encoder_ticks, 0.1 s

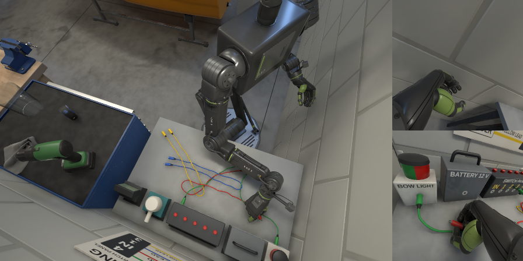R joints 17 20 -15 86 -19 -89 114, 511 -374 -2, 39 -4 -92, -9 -100 0, 6, tips 18 32 105, 18 63 108, 6 43 74, -10 40 66, -22 39 60. L joints -55 14 -2 137 -9 -20 100, 274 186 80, 61 -66 -44, -66 -73 19, 27, tips 15 -26 124, 21 -68 126, 4 -68 126, -12 -68 122, -28 -71 109. Torso joints 475. Base. Camera 345 -519 954, -34 19 -92, 62 78 -7
2239,2272,1872,3027,1829,1030,3341,6,18,32,105,18,63,108,6,43,74,-10,40,66,-22,39,60,1426,2205,2027,3604,1944,1822,3182,27,15,-26,124,21,-68,126,4,-68,126,-12,-68,122,-28,-71,109,475,0,0,2048

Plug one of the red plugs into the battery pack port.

2238,2271,1871,3018,1829,1036,3344,6,17,33,107,18,60,108,6,44,74,-10,40,67,-21,39,60,1427,2205,2026,3604,1944,1821,3182,27,15,-26,124,21,-69,125,4,-67,125,-12,-68,122,-27,-70,109,475,0,0,2048
